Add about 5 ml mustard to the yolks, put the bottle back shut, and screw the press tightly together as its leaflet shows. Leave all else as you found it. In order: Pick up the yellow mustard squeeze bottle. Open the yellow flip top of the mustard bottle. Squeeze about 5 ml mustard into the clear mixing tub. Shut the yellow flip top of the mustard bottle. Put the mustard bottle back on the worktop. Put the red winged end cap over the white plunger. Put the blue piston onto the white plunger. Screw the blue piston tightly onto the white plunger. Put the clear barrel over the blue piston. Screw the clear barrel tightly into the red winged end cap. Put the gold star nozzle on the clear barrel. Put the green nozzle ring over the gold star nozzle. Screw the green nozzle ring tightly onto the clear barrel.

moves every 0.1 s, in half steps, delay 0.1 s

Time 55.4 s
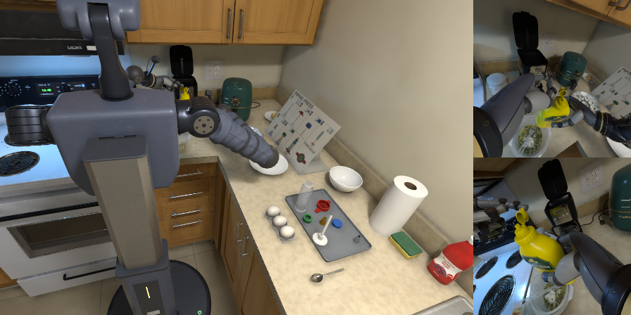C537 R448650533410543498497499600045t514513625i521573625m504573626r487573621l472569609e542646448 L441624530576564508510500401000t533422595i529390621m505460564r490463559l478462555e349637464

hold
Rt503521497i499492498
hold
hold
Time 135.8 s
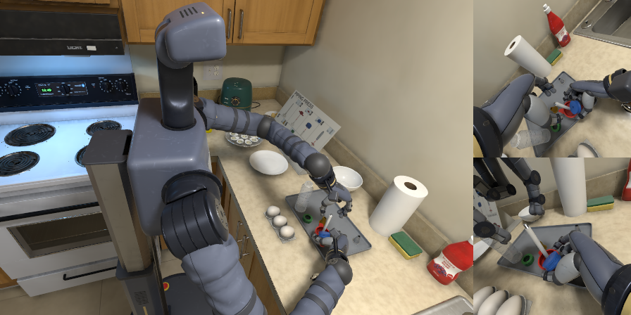C537 R596688392470556578593500536031t515515624i515577625m506545563r490543556l478542551e531658289 L595659392501600499403501477037t515480624i524427626m506427626r491460566l479461560e538623461

L500502500502470500500t500492499i500504499m500503499r499500499l500500499
Lt500497500i500503500m500504500r499500500l499500500
Lt500497500m500505500
Lt500498500i500503500m500504500l500500501
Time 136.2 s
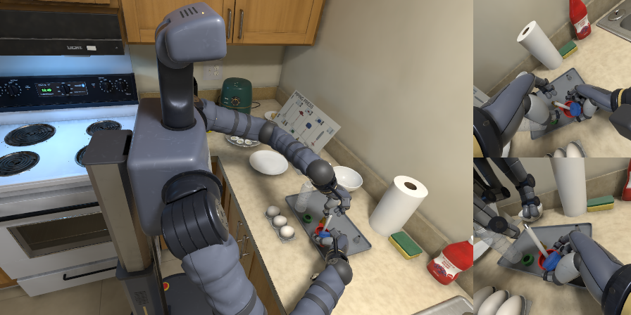C537 R596688392470556578593500536031t515515624i515577625m506545563r490543556l478542551e531658289 L595659392501600500407501464027t515474624i524432626m506432625r490460566l478461559e539624457

Lt500494499i500504499m500503499r500500499l501500499
Lt500499500i500501500m500501500r501500500l501500500
Lt500497499i500502499m500502499
Lt500502500i500499500m500499500r500500501
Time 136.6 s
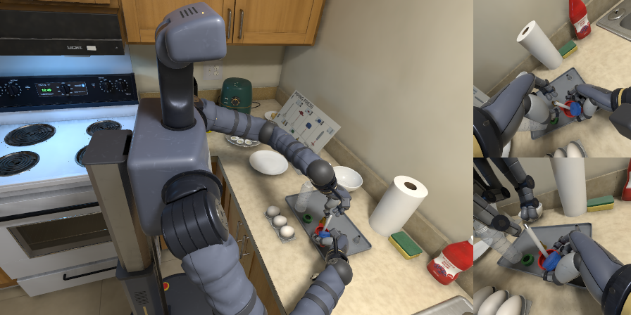C537 R596688392470556578593500536031t515515624i515577625m506545563r490543556l478542551e531658289 L595659392501600500406501465022t515472624i524434625m506434625r490460566l479461559e539624457

Lt500502501i500499500
hold
hold
hold
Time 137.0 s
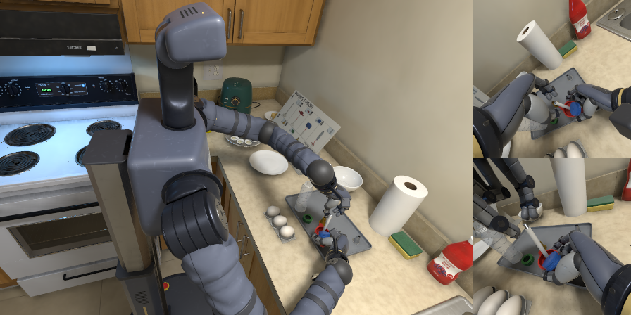C537 R596688392470556578593500536031t515515624i515577625m506545563r490543556l478542551e531658289 L595659392501600500406501465025t515474625i524434625m506433625r490460566l479461560e539624457

hold
hold
hold
hold
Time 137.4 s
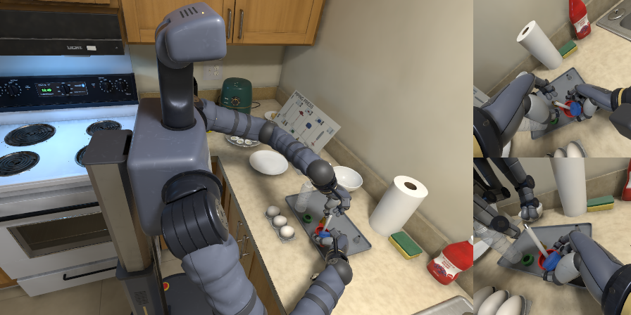C537 R596688392470556578593500536031t515515624i515577625m506545563r490543556l478542551e531658289 L595659392501600500406501465025t515474625i524434625m506433625r490460566l479461560e539624457

hold
hold
hold
hold
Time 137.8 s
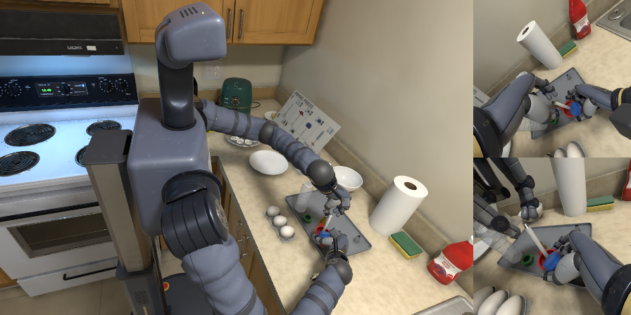C537 R596688392470556578593500536031t515515624i515577625m506545563r490543556l478542551e531658289 L595659392501600500406501465025t515474625i524434625m506433625r490460566l479461560e539624457

hold
hold
hold
hold
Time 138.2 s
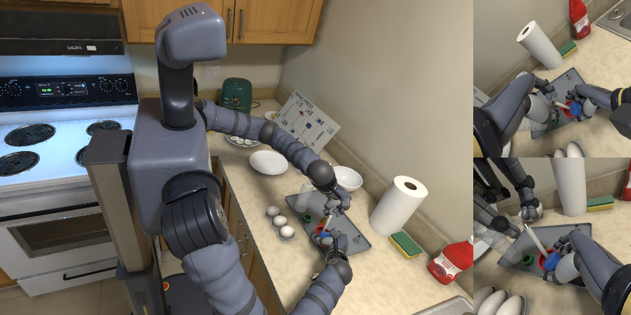C537 R596688392470556578593500536031t515515624i515577625m506545563r490543556l478542551e531658289 L595659392501600500406501465025t515474625i524434625m506433625r490460566l479461560e539624457

hold
hold
hold
hold
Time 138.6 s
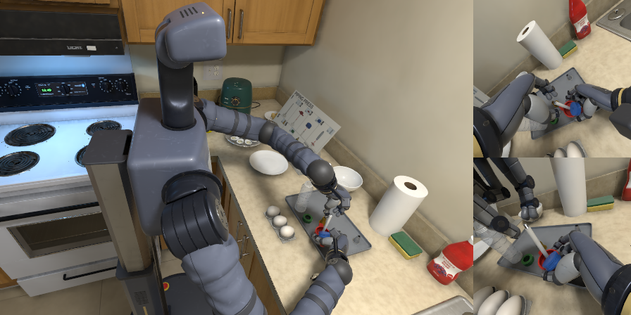C537 R596688392470556578593500536031t515515624i515577625m506545563r490543556l478542551e531658289 L595659392501600500406501465025t515474625i524434625m506433625r490460566l479461560e539624457

hold
hold
hold
hold
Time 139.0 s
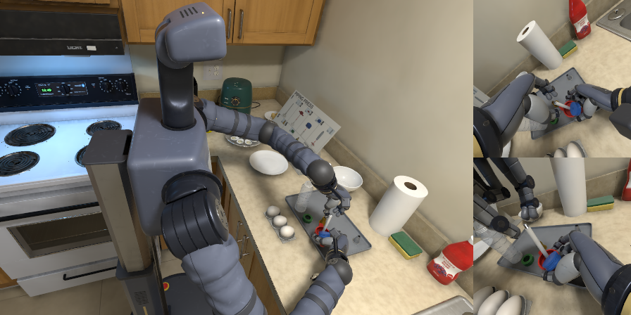C537 R596688392470556578593500536031t515515624i515577625m506545563r490543556l478542551e531658289 L595659392501600500406501465025t515474625i524434625m506433625r490460566l479461560e539624457

hold
hold
hold
hold
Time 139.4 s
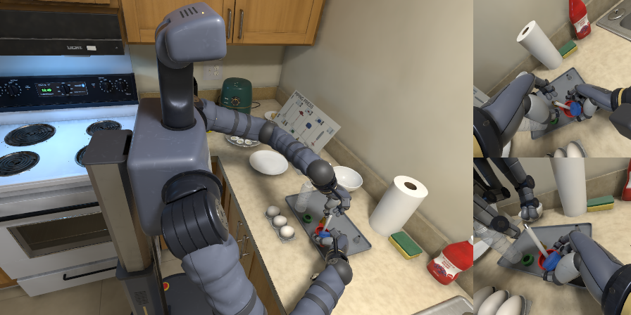C537 R596688392470556578593500536031t515515624i515577625m506545563r490543556l478542551e531658289 L595659392501600500406501465025t515474625i524434625m506433625r490460566l479461560e539624457

hold
L500470500
L500444500
L500458500
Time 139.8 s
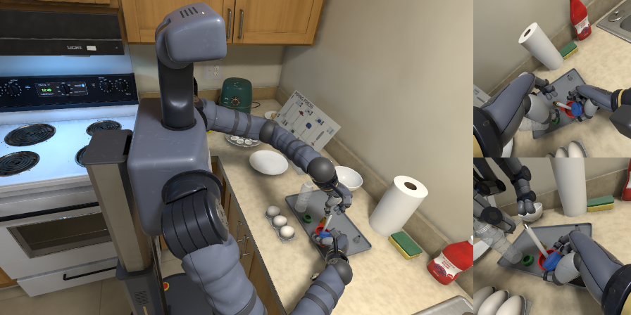C537 R596688392470556578593500536031t515515624i515577625m506545563r490543556l478542551e531658289 L595653392501600500406501465025t515474625i524434625m506433625r490460566l479461560e540621457

L500486500
hold
hold
hold
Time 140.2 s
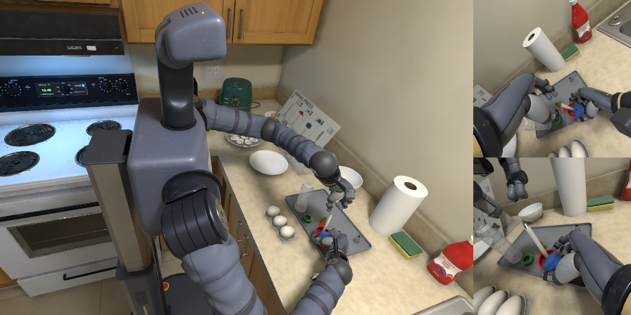C537 R596688392470556578593500536031t515515624i515577625m506545563r490543556l478542551e531658289 L595651392501600500406501465025t515474625i524434625m506433625r490460566l479461560e541620457

Lt500503500i500495501m500503499
Lt500514502i498483503m499515488
Lt499528501i496474502m499521472
Lt500532499i494471499m500519459
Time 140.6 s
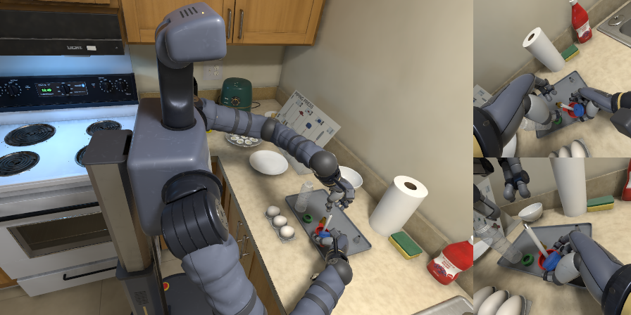C537 R596688392470556578593500536031t515515624i515577625m506545563r490543556l478542551e531658289 L595651392501600500406501465038t515486627i522418628m505447612r490460566l479461560e541620457

Li495477495m501508466
Lt500514497i495486496m501502478
Lt500507498m501501491
Lm500501495
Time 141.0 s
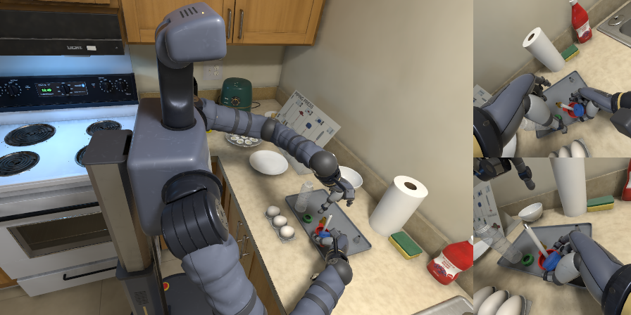C537 R596688392470556578593500536031t515515624i515577625m506545563r490543556l478542551e531658289 L595651392501600500406501465070t515511624i516394624m506456576r490460566l479461560e541620457

Lt500498501i499506502
L501500504488500498500t500488501i500512502
L501502506470500496500e480518540
L498504512450498495500t500488501i500511500
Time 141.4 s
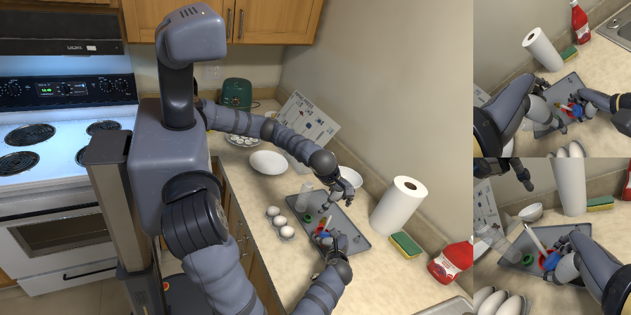C537 R596688392470555578593500536031t515515624i515578625m506545563r490543556l478542551e531658289 L595651392502599490406498465057t515503625i515405626m506457574r490460566l479461560e539622461

L498506514432498492500t500493499i500510499
L497512510423496489500t500495499i500511500
L495518503421492489500t500492499i500510500
L495530495421488491500t500489500i500506500e404588539
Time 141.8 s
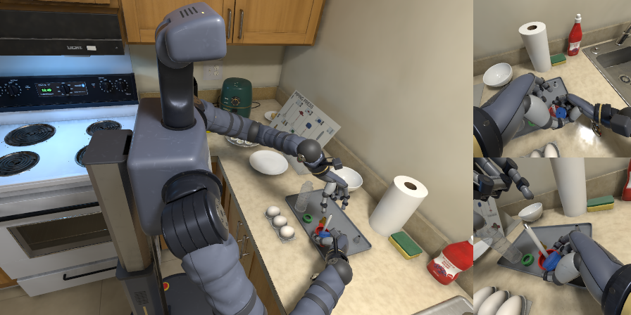C537 R596688392470556578593500536031t515515624i515577625m506545563r490543556l478542551e531658289 L594653392510579440407486466042t515494625i515417626m506457574r490460566l479461560e522639475

L494544489423486491500t500501500i500501500e398590520
L494560489443490492500t500495500i500508499m500500499r500500499l500500499e413576502
L497574493470494496500t500497500i500501500m501500500r500500499l500501500e441554491
L499570496488496498500t500497500m500500501r500499500l500500501e463534489
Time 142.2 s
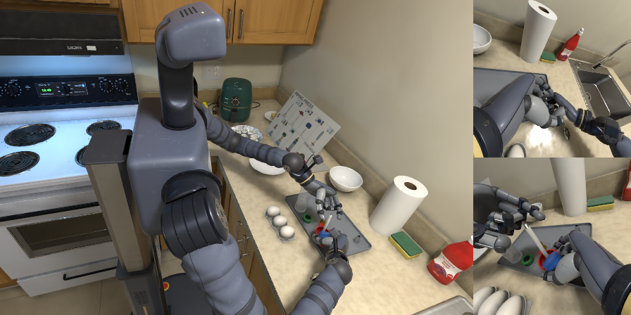C537 R596688392470556578593500536031t515516624i515578625m506545563r490543556l478542551e531658289 L594664389519548414409476467032t515488625i515424625m506457574r490460566l479461559e505654477

L500558498i500499501m500500501r500500501l500500501
L500536500t500499500i500499500
L500514500t500498500
L500504500
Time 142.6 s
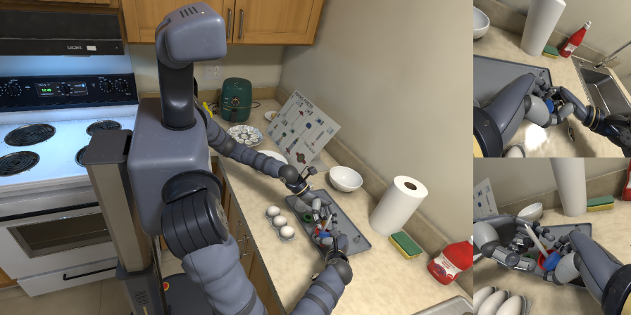C537 R596688392470556578593500536031t515515624i515577625m506545563r490543556l478542551e531658289 L593672389520546413409476467032t515486625i515422625m506457575r490460567l479461560e502657475

hold
hold
hold
hold
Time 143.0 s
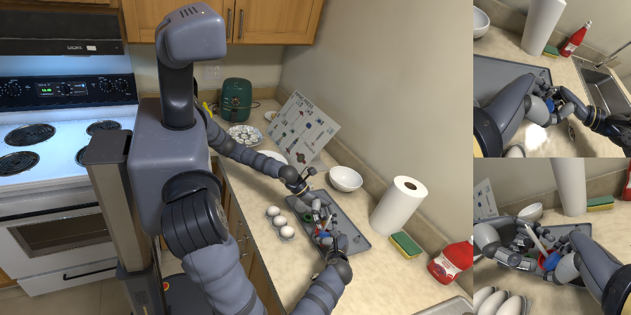C537 R596688392470556578593500536031t515515624i515577625m506545563r490543556l478542551e531658289 L593672389520546413409476467031t515485625i515421625m506457575r490460567l479461560e502657475

hold
hold
hold
hold
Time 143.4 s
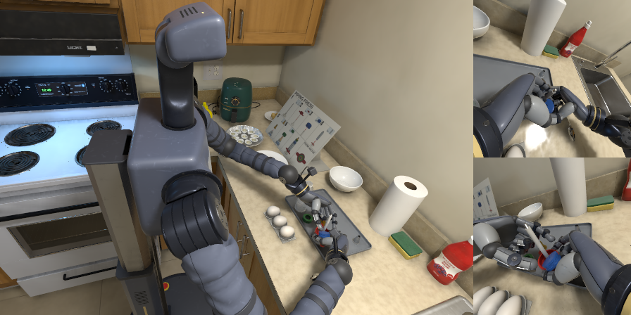C537 R596688392470556578593500536031t515515624i515577625m506545563r490543556l478542551e531658289 L593672389520546414409476467031t515485625i515421625m506457575r490460567l479461560e502657475

hold
hold
hold
hold
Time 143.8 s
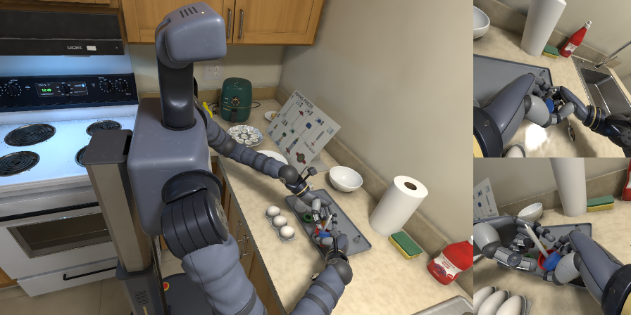C537 R596688392470556578593500536031t515515624i515577625m506545563r490543556l478542551e531658289 L593672389520546414409476467031t515485625i515421625m506457575r490460567l479461560e502657475

hold
hold
hold
hold
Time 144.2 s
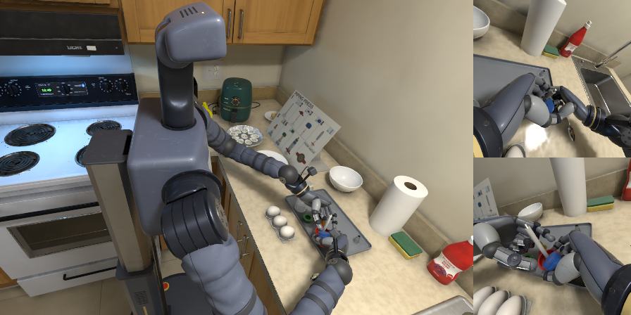C537 R596688392470556578593500536031t515515624i515577625m506545563r490543556l478542551e531658289 L593672389520546414409476467031t515485625i515421625m506457575r490460567l479461560e502657475

hold
hold
hold
hold
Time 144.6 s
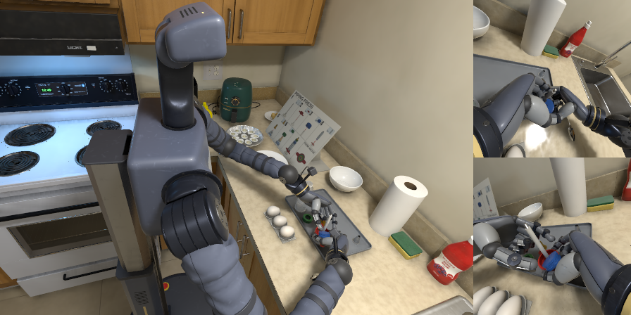C537 R596688392470556578593500536031t515515624i515577625m506545563r490543556l478542551e531658289 L593672389520546414409476467031t515485625i515421625m506457575r490460567l479461560e502657475

hold
hold
hold
hold
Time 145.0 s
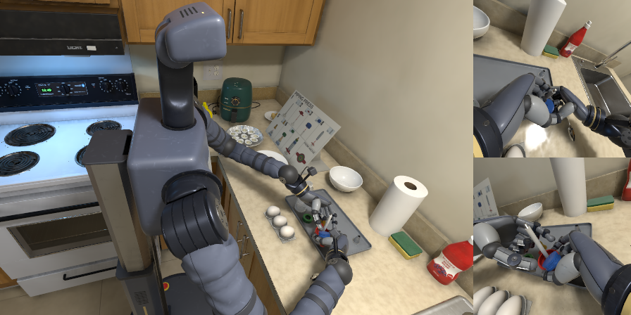C537 R596688392470556578593500536031t515515624i515577625m506545563r490543556l478542551e531658289 L593672389520546414409476467031t515485625i515421625m506457575r490460567l479461560e502657475

hold
hold
hold
hold
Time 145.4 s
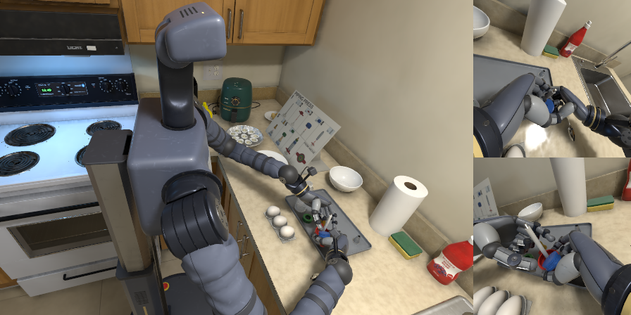C537 R596688392470556578593500536031t515515624i515577625m506545563r490543556l478542551e531658289 L593672389520546414409476467031t515485625i515421625m506457575r490460567l479461560e502657475

hold
hold
hold
hold
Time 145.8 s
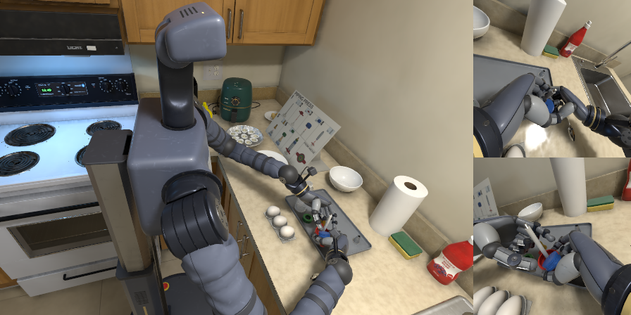C537 R596688392470556578593500536031t515515624i515577625m506545563r490543556l478542551e531658289 L593672389520546414409476467031t515485625i515421625m506457575r490460567l479461560e502657475

hold
L500506500
L500516500
L500524500498500500500
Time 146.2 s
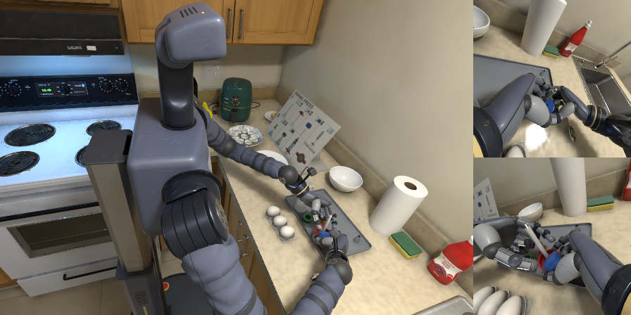C537 R596688392470556578593500536031t515515624i515577625m506545563r490543556l478542551e531658289 L593674389520546414409476467031t515485625i515421625m506457575r490460567l479461560e501658475

L500528500498498500500
L500528500
L500522498
L500518498500498502500
